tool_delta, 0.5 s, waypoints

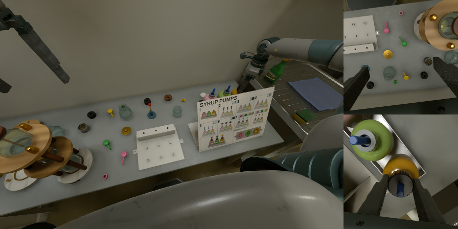R 448 541 581, 0 100 0, 55 0 83, 47. L -354 208 247, 0 100 0, -97 0 -26, 128. Base. Head -15 55. Camera 1489, 0 82 57, 100 0 0

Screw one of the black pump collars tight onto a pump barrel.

R499500501500499641494 L500500500500500500500 B500500500 E500500
